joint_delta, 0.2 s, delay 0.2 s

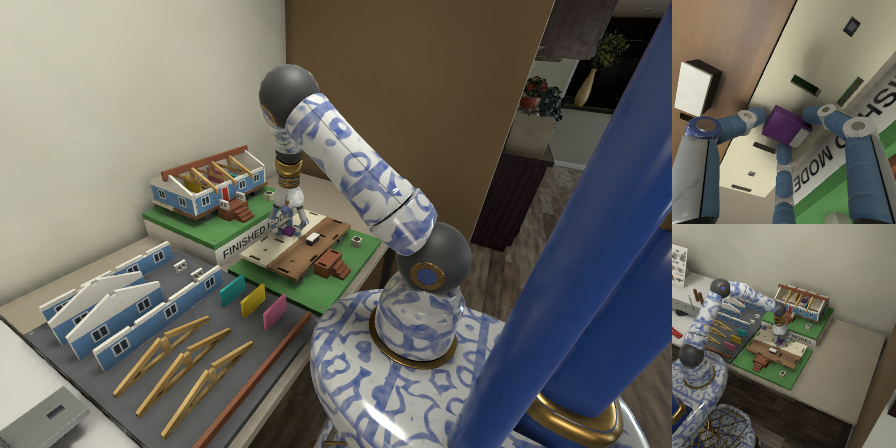R joints -4 50 -46 96 45 53 -59, 507 -226 59, 3 0 -100, 100 0 3, 44, tips 0 -30 146, 27 15 146, -26 15 146. Torso joints 537. Base. Camera 27 415 558, 38 -77 -51, -88 -48 7

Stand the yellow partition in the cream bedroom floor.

R497492495500493507504503t500498501i501501500m498500501 B500500500
